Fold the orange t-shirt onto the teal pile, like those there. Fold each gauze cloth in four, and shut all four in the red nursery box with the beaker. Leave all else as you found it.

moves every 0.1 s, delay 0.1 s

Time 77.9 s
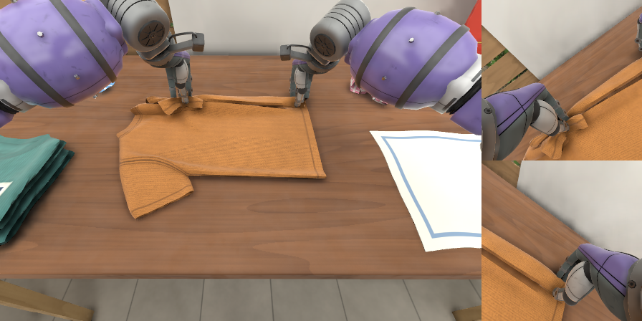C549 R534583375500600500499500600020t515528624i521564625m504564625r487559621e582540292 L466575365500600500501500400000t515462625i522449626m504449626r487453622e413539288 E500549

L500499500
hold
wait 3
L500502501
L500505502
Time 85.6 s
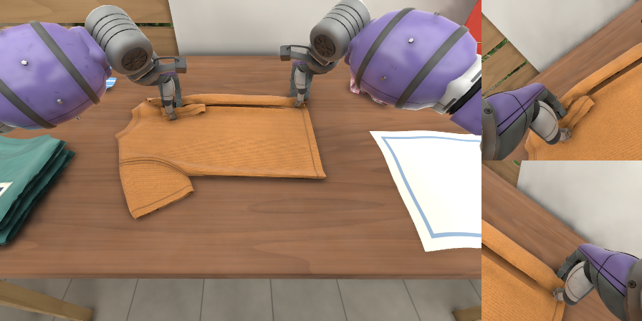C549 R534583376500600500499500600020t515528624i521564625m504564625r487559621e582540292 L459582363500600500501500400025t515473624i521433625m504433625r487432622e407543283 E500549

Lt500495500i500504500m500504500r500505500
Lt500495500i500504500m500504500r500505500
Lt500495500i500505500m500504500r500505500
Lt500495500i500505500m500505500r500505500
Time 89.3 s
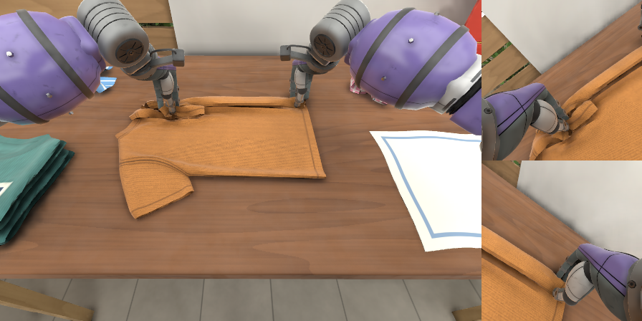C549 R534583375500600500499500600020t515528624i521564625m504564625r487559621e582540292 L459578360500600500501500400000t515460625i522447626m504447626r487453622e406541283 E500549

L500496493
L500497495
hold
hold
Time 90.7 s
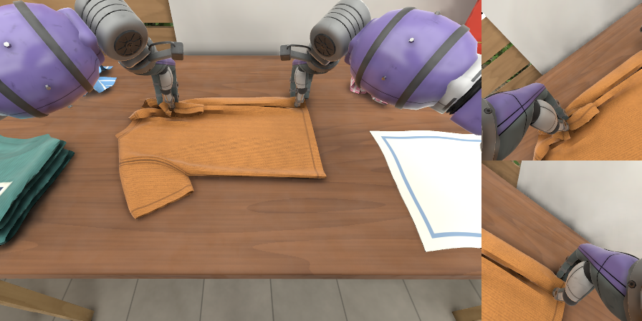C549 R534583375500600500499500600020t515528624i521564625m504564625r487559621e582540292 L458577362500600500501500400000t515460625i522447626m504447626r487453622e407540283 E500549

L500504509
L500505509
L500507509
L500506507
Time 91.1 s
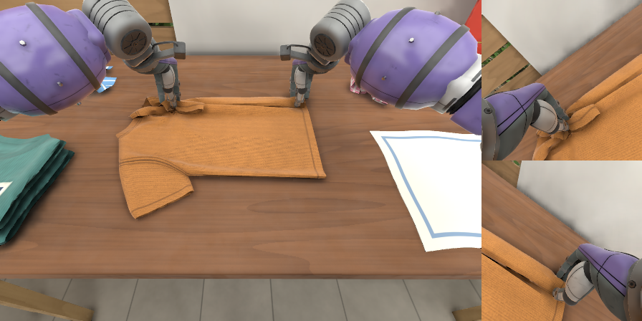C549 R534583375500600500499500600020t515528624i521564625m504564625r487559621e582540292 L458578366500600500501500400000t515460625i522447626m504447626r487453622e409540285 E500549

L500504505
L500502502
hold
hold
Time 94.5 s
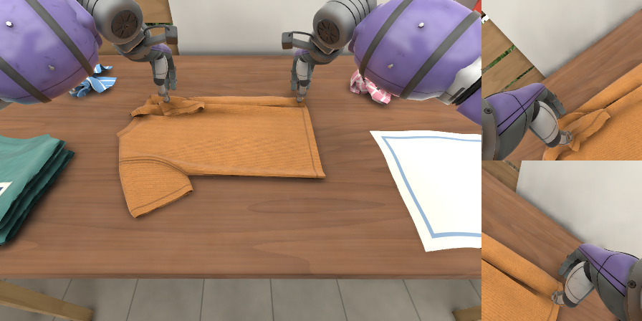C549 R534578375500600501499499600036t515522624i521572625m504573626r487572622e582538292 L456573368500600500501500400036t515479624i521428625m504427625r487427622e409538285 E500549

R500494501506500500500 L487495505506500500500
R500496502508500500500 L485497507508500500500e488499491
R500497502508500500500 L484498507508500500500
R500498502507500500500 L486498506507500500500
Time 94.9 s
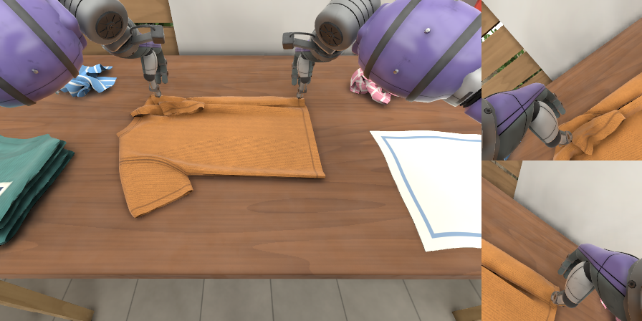C549 R534575376500600508499492600036t515522624i521572625m504573626r487573622e585538291 L451571370500600508501508400036t515479624i521428625m504427625r487427622e405538282 E500549

R499498501505500500500 L490500504505500500500
L495500503
R500500500501500500500 L498500501501500500500
hold
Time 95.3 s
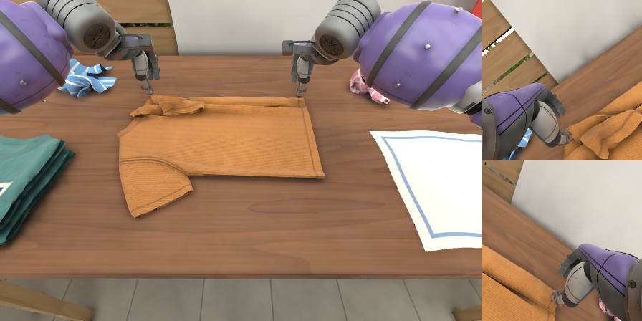C549 R534574377499599517499483599036t515522624i521572625m504573626r487573622e586539290 L445570373500599517501517401036t515479624i521428625m504427625r487427622e402539280 E500549

hold
L502501502501500500500
L504502504502500500500
L507503506504500500500
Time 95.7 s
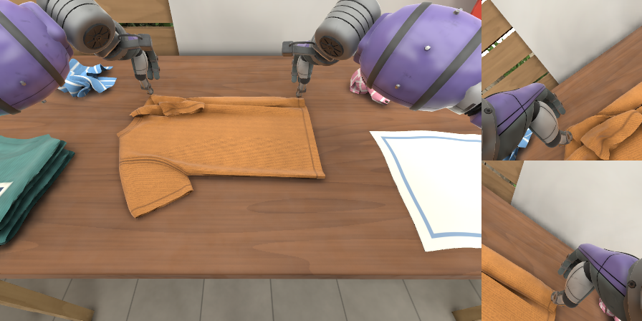C549 R534574377500598517499483598036t515522624i521572625m504573626r487573622e587539290 L446570373500598518501518402036t515479624i521428625m504427625r487427622e402539280 E500549

L508503506505500500500
L509504507505500500500
L509505507505500500500
L507507506504500500500
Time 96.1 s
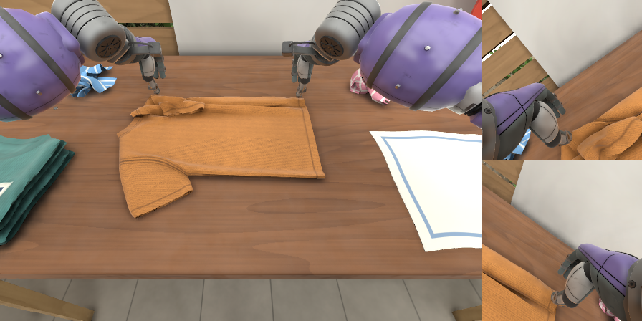C549 R534574377500598517499483598036t515522624i521572625m504573626r487573622e587539290 L449572376500597524501524403036t515479624i521428625m504427625r487427622e404541281 E500549

L506507505504500500500
L505507505504500500500
L505508504503500500500
L503509503503500500500
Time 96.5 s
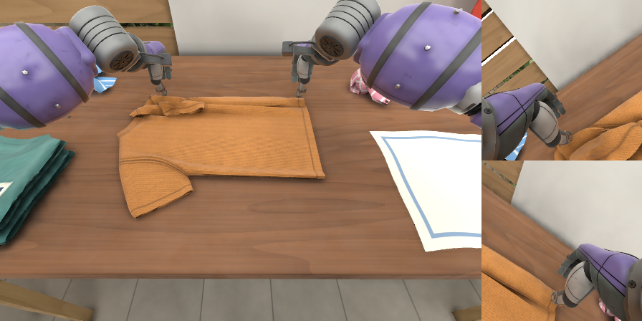C549 R534574377500598517499483598036t515522624i521572625m504573626r487573622e587539290 L451574379500596529501529404036t515479624i521428625m504427625r487427622e406544282 E500549

L502509502503500500500
L502510501
L502511501502500500500
L501510501
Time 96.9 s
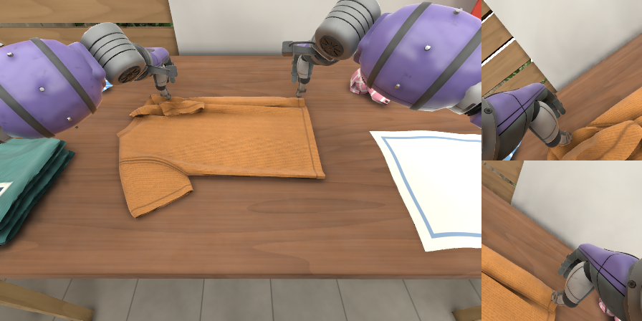C549 R534574377500598517499483598036t515522624i521572625m504573626r487573622e587539290 L453578380500594533501533406036t515479624i521428625m504427625r487427622e406546281 E500549

L500507501
hold
hold
hold
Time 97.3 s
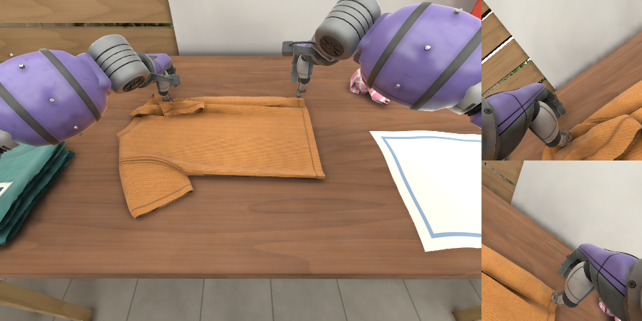C549 R534574377500598517499483598036t515522624i521572625m504573626r487573622e587539290 L453581380500594534501534406035t515478624i521428625m504427625r487427622e407548281 E500549

hold
L500501502
L500501504
L500501507t501501500
L500501509
L500501510
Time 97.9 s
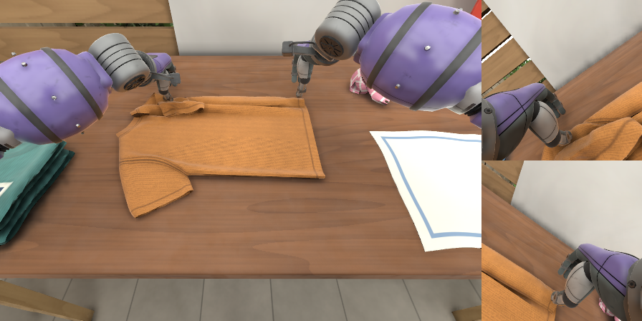C549 R534574377500598517499483598036t515522624i521572625m504573626r487573622e587539290 L453581382499594534501534406035t515478624i521428625m504427625r487427622e408548282 E500549

L499501511
L499501511t500501501e506496505
L499501511
L499501510
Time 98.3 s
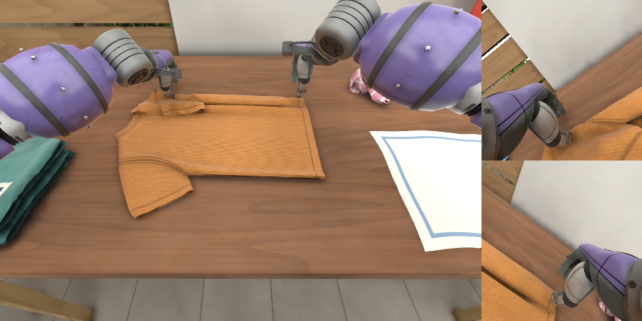C549 R534574377500598517499483598036t515522624i521572625m504573626r487573622e587539290 L453581386500594534501534406036t516479624i521428625m504427625r487427622e410547284 E500549

L500502510
L499502509
L499502506
Lt499501500
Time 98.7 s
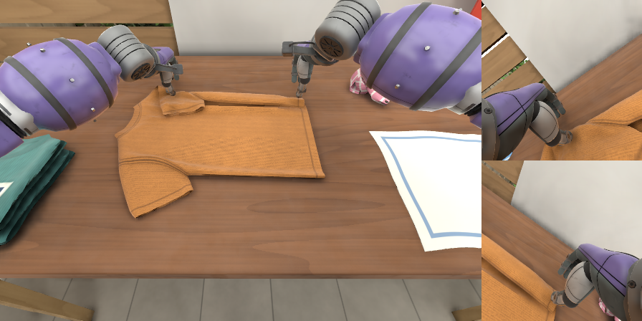C549 R534574377500598517499483598036t515522624i521572625m504573626r487573622e586539290 L452581390500594534501534406036t515479625i521428625m504427625r487427622e413546286 E500549

L500502502
hold
hold
hold
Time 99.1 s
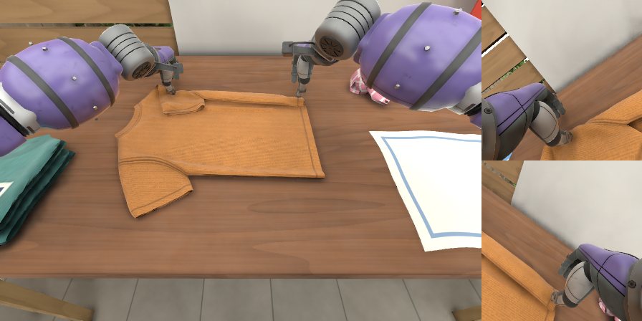C549 R534574377500598517499483598036t515522624i521572625m504573626r487573622e586539290 L452581391500594534501534406036t515479625i521428625m504427625r487427622e414546287 E500549

L500498500500500500500t500497500i500502501m500503500r500504500
L500493499498500500500t500497499i500500501m500501499r500506500
L500488498497500500500t501492498i500503499m500502499
L501485496496500500500t500499500i500502500m500501500r500502500
L502489493494500500500t500496499i500504499m500502500r500503500
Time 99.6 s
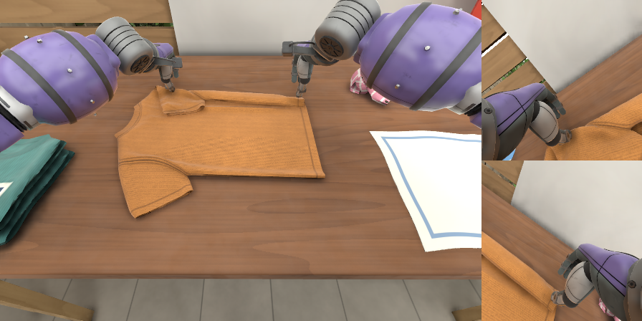C549 R534574377500598517499483598036t515522624i521572625m504573626r487573622e587539290 L452579390500595532501532405032t515476624i521429626m504429625r487431622e414545287 E500549

L504492490493500500500t500493499i500506499m500503500
L506495487493500500500t500501500i500501500m500499500r500499500
L507495484493500500500t500498500i500501500m500501500r500502500
L507496482493500500500t500505502i500497501r500497500
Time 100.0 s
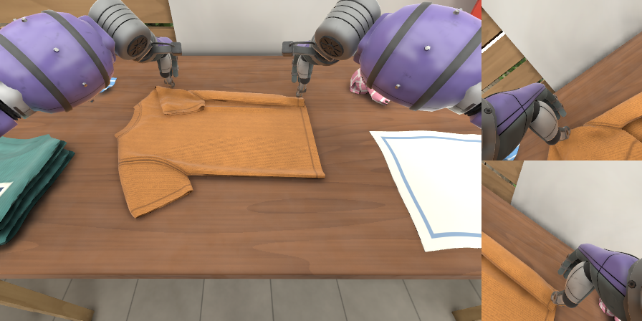C549 R534574377500598517499483598036t515522624i521572625m504573626r487573622e587539290 L454575386500597523501523403022t515470623i521434625m504431625r487434622e414542287 E500549

L507498481493500500500t500503501
L507499482493500500500e497493500
L507500483493500500500
L507501484493500500500
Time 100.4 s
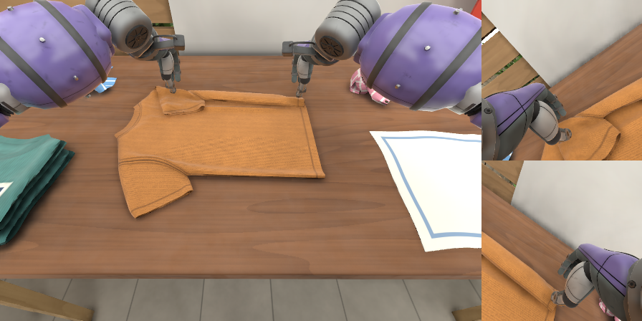C549 R534574377500598517499483598036t515522624i521572625m504573626r487573622e587539290 L457574378500599513501513401027t515474625i521432625m504432625r487432622e412540287 E500549

L506504485494500500500
L506506485494500500500
L504508485494500500500
L504507488
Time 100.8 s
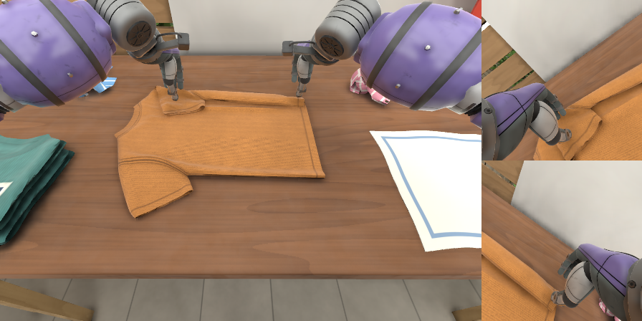C549 R534574377500598517499483598036t515522624i521572625m504573626r487573622e587539290 L459575372500600506501506400028t515475624i521432625m504432625r487432622e412539287 E500549

L503506492497500500500
hold
L501501499
hold
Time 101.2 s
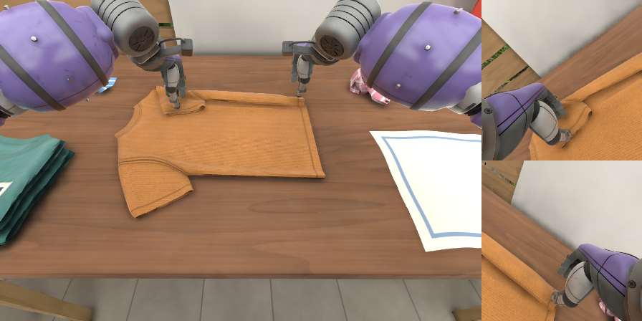C549 R534574377500598517499483598036t515522624i521572625m504573626r487573622e587539290 L461577367500600500501500400028t515475624i521432625m504432625r487432622e411540287 E500549

hold
L500501499t500497500i500503500m500502501r500503500
L501501497t500496499i500502499m499500500
L502502495t500492498i500505499m500501500
L502503494t500499500i500501500
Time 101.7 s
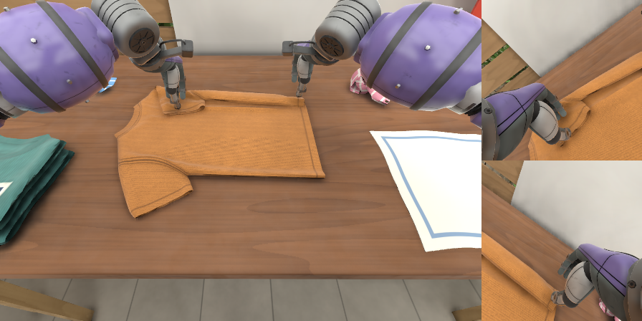C549 R534574377500598517499483598036t515522624i521572625m504573626r487573622e587539290 L461578366500600500501500400023t515472624i521434625m504433625r487434622e411540286 E500549

L502505494t500496500i500502500m500502500
L502505496t501493498i500504499m500503499
L502506498t500501500i501500500m500501500
L501507499t500504501i500498501
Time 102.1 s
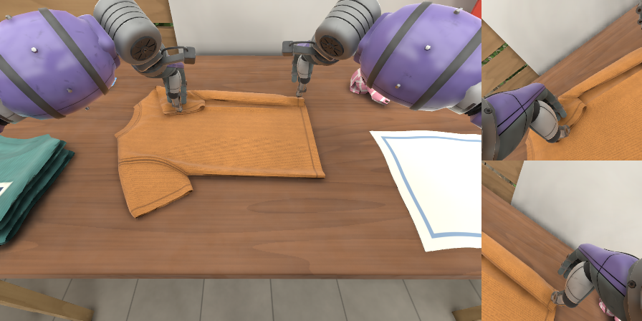C549 R534574377500598517499483598036t515522624i521572625m504573626r487573622e587539290 L462580364500600500501500400014t516466623i521438624m504435625r487434622e410541286 E500549

L501507500i500497501
L500505500
hold
Lt500501500
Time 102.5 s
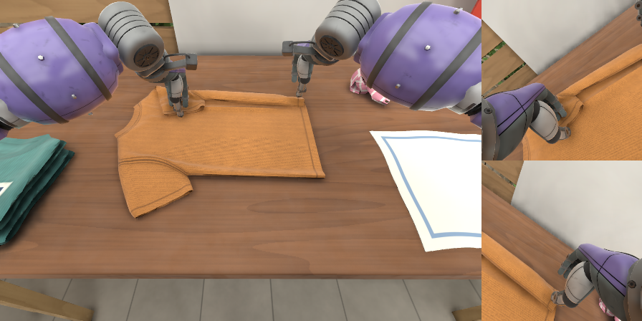C549 R534574377500598517499483598036t515522624i521572625m504573626r487573622e587539290 L463582364500600500501500400021t515471624i521435625m504434625r487434622e410542285 E500549

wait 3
Lt500495500i500505500m500504500r500506500
hold
Li500505500m500504500r500506500
Lt500496500i500505500m500505500r500506499
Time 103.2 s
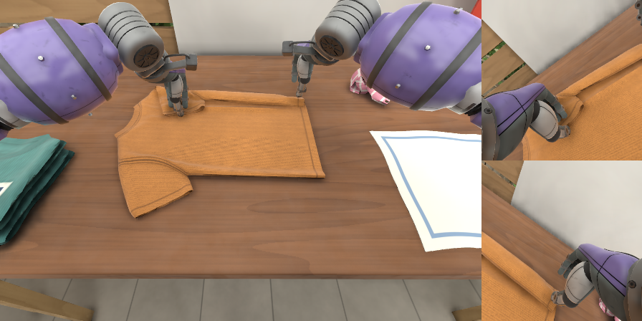C549 R534574377500598517499483598036t515522624i521572625m504573626r487573622e587539290 L463582364500600500501500400014t515468624i521439625m504438625r487440622e410543285 E500549

Lt500496500i500505500r500506500
Lt500496500i500505500m500505500r500506500
Lt500496500i500506500m500505500r500505500
Lt500496500i500506500m500505500r500506500
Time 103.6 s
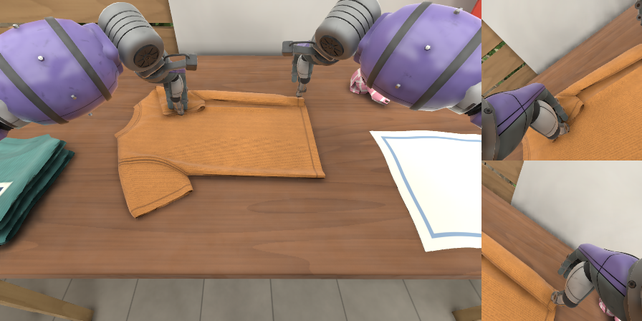C549 R534574377500598517499483598036t515522624i521572625m504573626r487573622e587539290 L463582364500600500501500400005t515463624i521444626m504443625r487446622e410543285 E500549

Lt500495500i500506499m500505500r500506500
Lt500495500i500507498m500505500
Lt500494500m500505500
Lt500492499m500505500
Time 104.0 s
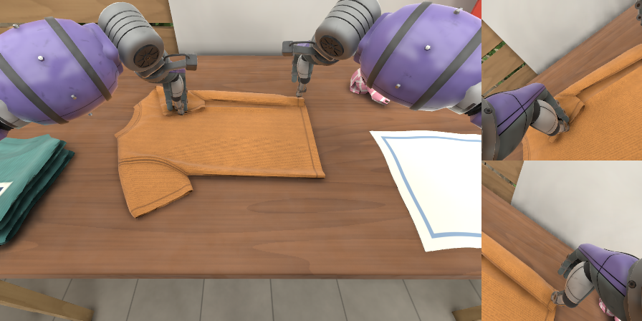C549 R534574377500598517499483598036t515522624i521572625m504573626r487573622e587539290 L463582364500600500501500400000t515461625i521448626m504448625r487452622e410543285 E500549

Lt500491499m500504500
Lt501492497i499503499m500501499
Lt502487495i499506498m500503498
Lt502482494i498510496m500506497
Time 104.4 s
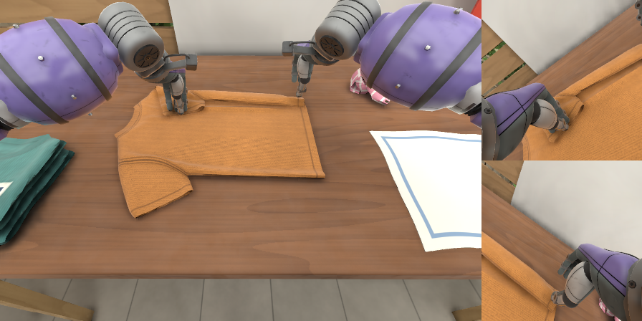C549 R534574377500598517499483598036t515522624i521572625m504573626r487573622e587539290 L463582364500600500501500400000t514459626i522450625m504452626r487453622e410543285 E500549

hold
hold
Li500510496
hold
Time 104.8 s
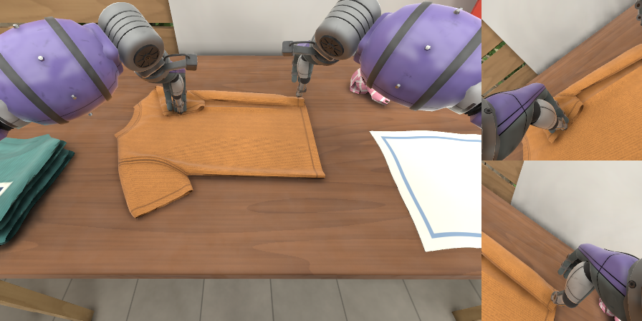C549 R534574377500598517499483598036t515522624i521572625m504573626r487573622e587539290 L463582364500600500501500400000t513457625i520450625m503452626r487453622e410543285 E500549

hold
Li498510496
hold
Lt503484494
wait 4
L500499500
L500497499
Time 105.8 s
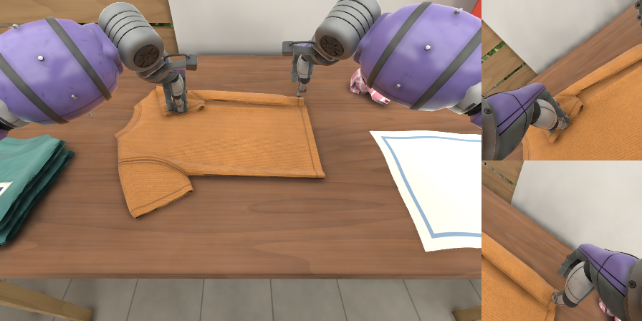C549 R534574377500598517499483598036t515522624i521572625m504573626r487573622e587539290 L463582364500600500501500400000t513456625i522451625m503452626r487453622e410543285 E500549

L500494499
L500492498
L500492497
L500493495
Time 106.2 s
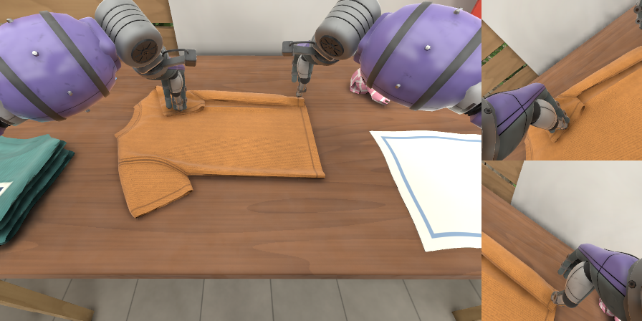C549 R534574377500598517499483598036t515522624i521572625m504573626r487573622e587539290 L463580363500600500501500400000t513456625i522451625m503452626r487453622e410542285 E500549

L500494494
L499494494t502501500i499499500m501497500r500496500
L499496495
L500497496
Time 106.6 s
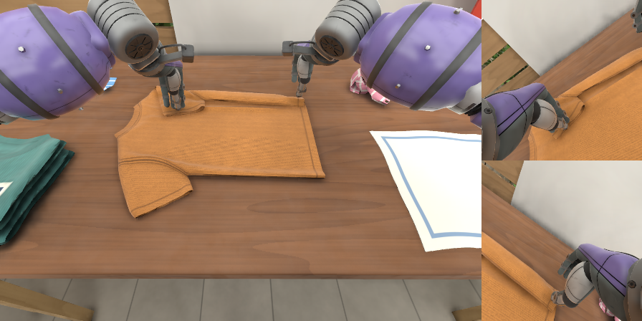C549 R534574377500598517499483598036t515522624i521572625m504573626r487573622e587539290 L462577361500600500501500400000t514457625i522449626m503451626r487451622e409541285 E500549

L500499497t501498499
Li500502499m500501499
Lt501497499
Lt501496498
Li499503500
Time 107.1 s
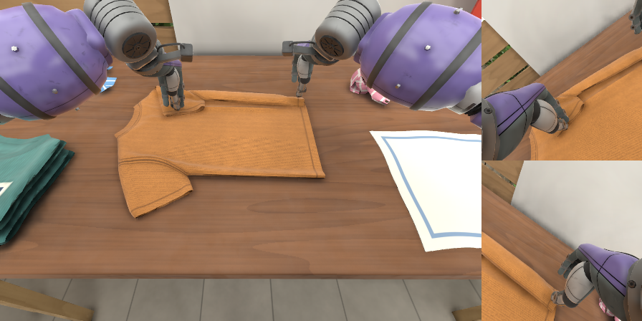C549 R534574377500598517499483598036t515522624i521572625m504573626r487573622e587539290 L462576360500600500501500400000t514458625i522449625m504450625r487449622e408541284 E500549

Lt502496499
Lt502495499
Lt502495499
Lt502496499
hold
hold
Lt501497499i500502499m501501500
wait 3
